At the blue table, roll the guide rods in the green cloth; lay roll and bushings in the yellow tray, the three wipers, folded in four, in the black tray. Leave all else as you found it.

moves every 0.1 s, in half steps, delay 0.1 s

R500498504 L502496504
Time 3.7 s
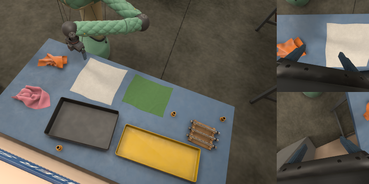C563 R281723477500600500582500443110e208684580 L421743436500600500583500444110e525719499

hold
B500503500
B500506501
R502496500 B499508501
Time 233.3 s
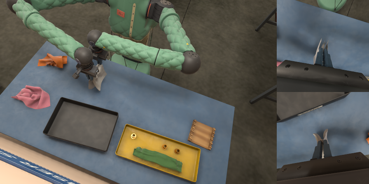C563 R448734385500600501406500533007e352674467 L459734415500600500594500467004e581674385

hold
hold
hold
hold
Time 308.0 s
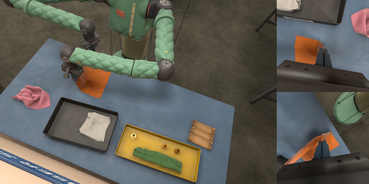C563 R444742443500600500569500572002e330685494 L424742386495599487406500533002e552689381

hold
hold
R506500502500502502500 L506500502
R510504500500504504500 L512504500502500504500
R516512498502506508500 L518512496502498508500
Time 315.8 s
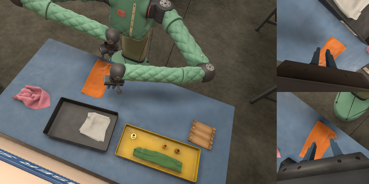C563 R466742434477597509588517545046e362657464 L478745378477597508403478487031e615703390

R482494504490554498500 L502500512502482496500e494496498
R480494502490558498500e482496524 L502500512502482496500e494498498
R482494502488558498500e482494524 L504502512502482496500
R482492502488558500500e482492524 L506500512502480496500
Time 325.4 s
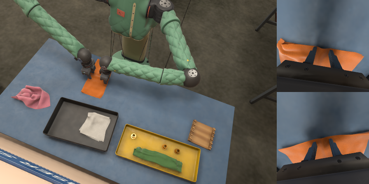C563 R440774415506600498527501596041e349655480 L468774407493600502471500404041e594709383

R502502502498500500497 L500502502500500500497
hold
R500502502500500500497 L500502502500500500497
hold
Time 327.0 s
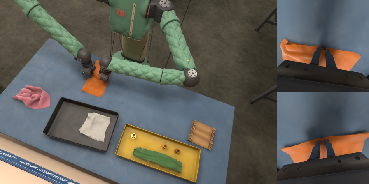C563 R440774415506600498527500596020e349655480 L467774407493600502471500404019e594709383

R502504502500500500497 L500502502500500500497
hold
R500502502500500500497 L500504502500500500497
hold
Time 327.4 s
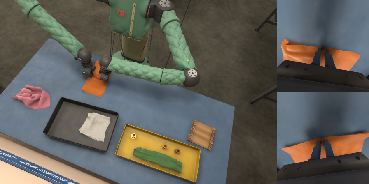C563 R440774415506600498527501596015e349655480 L467774406494600502471500404014e594709383

R500502502500500500497 L500502502500502500497
hold
R500504500500500500497
hold
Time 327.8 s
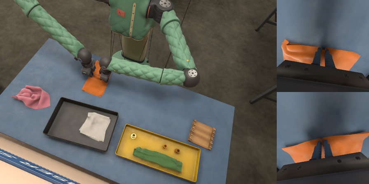C563 R440774416506600498527500596010e349655480 L467774406494600502470500405013e594709383

R500502502498500500497
hold
hold
hold
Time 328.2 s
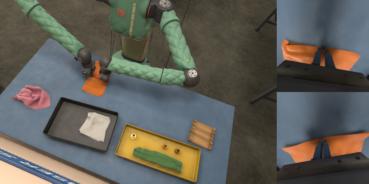C563 R440774415506600497527501596004e349655480 L467774406494600502470500405013e594709383

hold
R500504502500500498507
hold
R500502502500500500500
hold
L502504502
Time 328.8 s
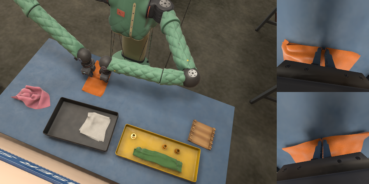C563 R440774415507600497527501596005e348655481 L467774406494600502470500405013e594709383

hold
R500504502 L500502502
hold
hold
R500502502
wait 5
R500504502
hold
R500502502 L500504502
hold
hold
hold
R500504502 L502502504
hold
L500502502
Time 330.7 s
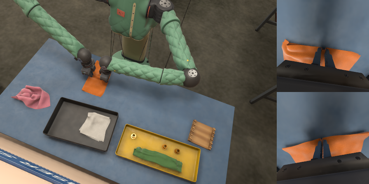C563 R440774415506600497527501596005e348655481 L468774407494600502470500405013e594709383

R500502502
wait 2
R500502502500500500490 L500502502500500502493
L500502502500500502493
L500502502500498500493
L500502502500498500494
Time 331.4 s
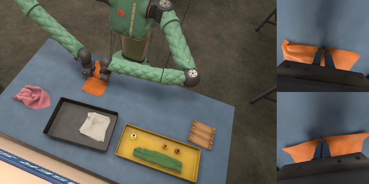C563 R440774415506600498527501596004e348655481 L468774407493600502470499405012e595709383

L500502502500500500494
L500502502500502500494
hold
hold
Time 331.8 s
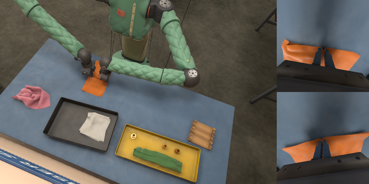C563 R440774415506600498527501596004e348655481 L467774406493600502470500405012e594709383

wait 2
R500500502 L500500502
R500496502 L502496502
R502488502 L502488502
R502478504 L500478504
R500468504 L500468504500498500500
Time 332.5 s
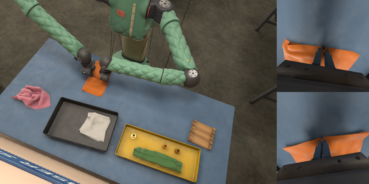C563 R440773415506600498527501596004e348655481 L468773406493600502470500405012e595709383

R500462504 L502462502
R500458502 L500458502502500500500
R500454500 L500454500
R500454500 L500454500
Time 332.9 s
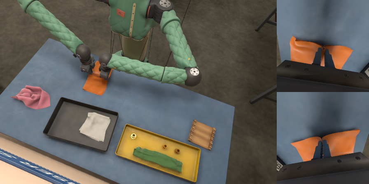C563 R440765415506600497527501596004e348652484 L468765407493600503471500404012e595705383

R500454502e502486508 L500454500e496476500
R500454502e502486508 L500454502
R500452500e502488508 L500452500
R500454500 L500452500
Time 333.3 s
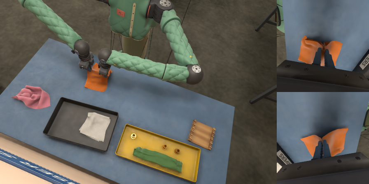C563 R440756415506600498527501596004e347647488 L468756406493600503471501404012e595700384

R500454500 L500454500
R500454500 L500456500
R500452498 L500452500
R500452500 L500452500
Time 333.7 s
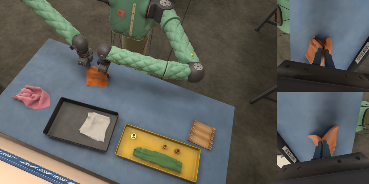C563 R440746415507600498527501596004e347644492 L467746406493600503471501404012e595695384

R500456500 L500456500
R500458500 L500458500
R500464500 L500464500
R502472502 L500474502e494490500
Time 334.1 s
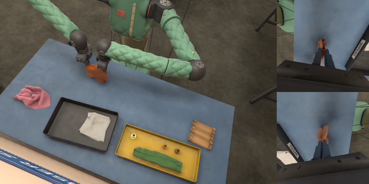C563 R440737414506600498527501596004e347641495 L467737405493600503471500404012e595691384

R502484502 L500484502e496492500
R500492502 L502490502
hold
hold
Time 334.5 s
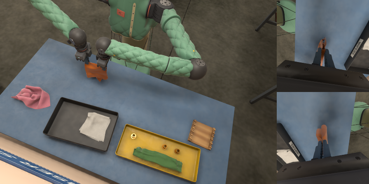C563 R440734414506600498527501596004e347640496 L467734405493600503471501404012e595688385

L500498502
hold
hold
hold
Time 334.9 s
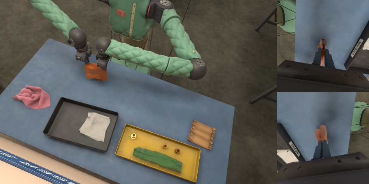C563 R440734414506600498527501596004e347640496 L467734405493600503471501404012e595688385

hold
hold
hold
hold
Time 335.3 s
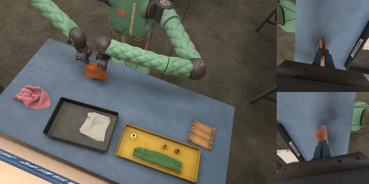C563 R440734414506600498527501596004e347640496 L467734405493600503471501404012e595688385

hold
hold
hold
hold
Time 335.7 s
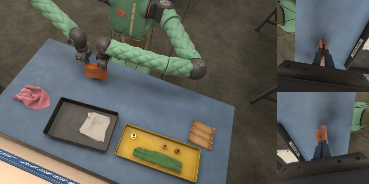C563 R440734414506600498527501596004e347640496 L467734405493600503471501404012e595688385

hold
hold
hold
R500494498 L500494500
R498490496 L498490496
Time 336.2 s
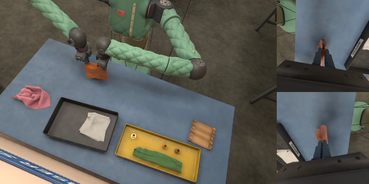C563 R440734414506600498527501596004e347640496 L467734405493600503471501404012e595688385

R498484490e506500490 L496484490
R496478484e508498488 L494478486
R492470476 L492470478500498500500
R488468470500498500500 L488468472
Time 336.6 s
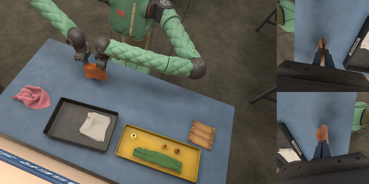C563 R439731411506600498527500596004e348638496 L466731403493600503471501404012e594687385

R484468462498498500500 L484470464498498500500
R483472456 L481472456496498500500
R479476452496498502500 L479476452
R477482452 L479480452496498502500
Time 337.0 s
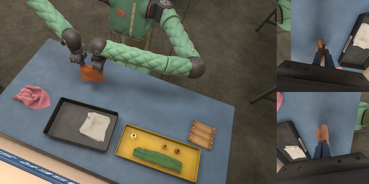C563 R435725402507600497526501597004e349638495 L462725394493600502472500404012e591685384

R477484450496500502500 L477484452e476496496
R477488450496500500500 L477486452496500502500
R475488452496498500500 L475488452
R475492454496498502500 L475492454496498500500
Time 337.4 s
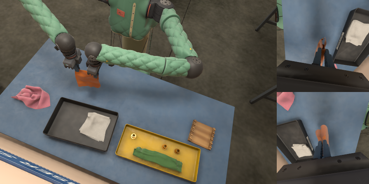C563 R430723391506600495525503597004e350639491 L457722383492600500473498404012e587683384

R475494452e514512468 L473494452496498500500
R473496450e514514468 L473496452496500502500
R473496450496500500500 L473496452
R473496452 L473496452496498502500e464502496
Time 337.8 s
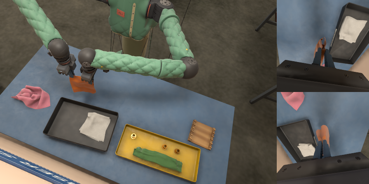C563 R424722380505600494524505597004e352641488 L451722372492600498473496404012e581684383

R471496452496500502500 L473496452
R471498452 L471496454
R473498452496498502500 L473500454498500500500
R473496450 L473498452496500502500
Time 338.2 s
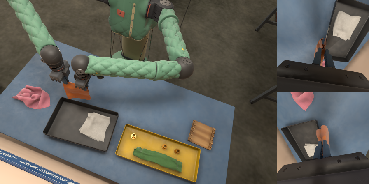C563 R418722369505600492524507597004e353644483 L445722361492600497474494404012e575683382

R475496452 L475496454
R475496452496500502500 L475496452496498502500e456504497
R475496452 L475498452e456500499
R475496452496500500500 L477496452496498500500e454506499
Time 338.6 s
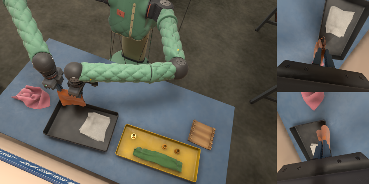C563 R412722358504599490523509597004e355647478 L439722350491599495475493404012e568683381

R479498450496498500500 L477496452496500502500e452514497
R479498448496498502500 L477498450496500502500e456512499
R481498448494500502500 L481498448494498502500
R481498448494500502500 L483496448494498502500
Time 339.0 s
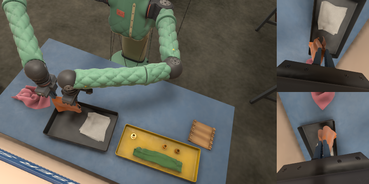C563 R407722346504599488522511597004e359650472 L434722338490599492475490404012e560683381

R483496448494498502500 L483496448494498502500
R483498446 L481498448
R481502446496500502500 L481502448494500502500
R483504448494500504500 L483506448494500502500e446510503
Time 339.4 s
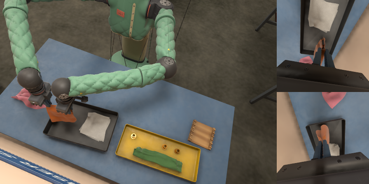C563 R402723334504599485521513597004e363654465 L430722327490599489476487404012e553684382

R485506450492500502500 L485508450494498502500
R487512450494498502500 L487510450494498502500
R487520456494500502500e539540448 L489522458494500502500
R492530462 L492530464
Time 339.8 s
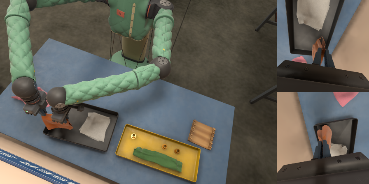C563 R399725323503598482520517596004e368658458 L426725315489598486477483404012e546685382

R494530474496500502500 L496532476
R498532488 L498532488498500500500
R500530496 L500530496
R500526500 L500526500
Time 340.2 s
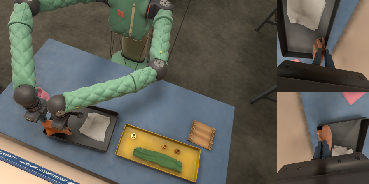C563 R397733317502598480520519596004e372663454 L425733310489598484477482404012e542689382

R500520502 L502520502e478518502
R500516502 L502516502
R502510502 L502508502
R502504502 L502504502
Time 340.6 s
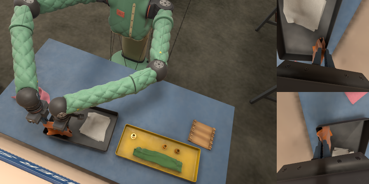C563 R397738317502598480520519596004e371665453 L425738310489598484477482404012e543691382

hold
hold
R502496502
hold
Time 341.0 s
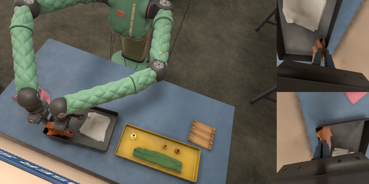C563 R397739317502598480520519596004e371666453 L425738310489598484477482404012e543691382

hold
hold
hold
R504496502
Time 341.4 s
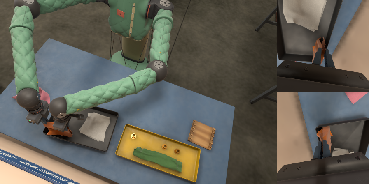C563 R397739317502598480520519596004e371666453 L425738310489598484477482404012e542691382

hold
hold
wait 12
R502492504 L504492504
R502486504 L504486504
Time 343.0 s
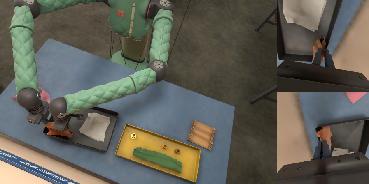C563 R398738317502598480520519596004e371666453 L425738310489598484477482404012e542691382

R504476504 L504478506
R504468506 L504468508
R506458508 L506456508
R506450510502500498500 L508448508502500500500
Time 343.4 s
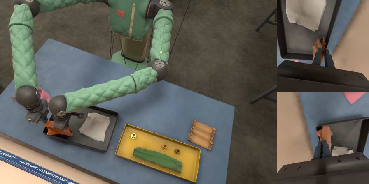C563 R398734318502598480521519596004e371664454 L426734311489598484477482404012e543690382

R508444512 L508442512
R510440512502500500500 L510440514502500500500e482482506
R512440514502500500500 L512438516502500500500e484478506
R514436516502500500500 L512436518e486480506
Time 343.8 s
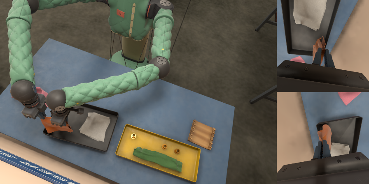C563 R399723320503598481521518596004e371659456 L427722313489598485477483404012e544684382

R512438518502500500500 L512438520504500500500e484484506
R512442520504500500500 L514440520
R514446524504500498500 L516444524504500500500
R520448528 L520448532504500502500
